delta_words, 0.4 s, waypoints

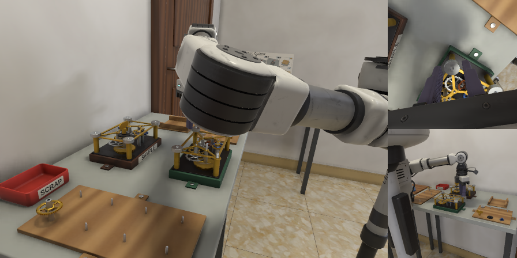R 18 206 643, -1 100 0, 88 0 47, 32. Base. Camera 294, 2 33 94, 100 -6 0

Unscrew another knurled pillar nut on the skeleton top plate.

R down 7 ccw 1 close 20 B500500500
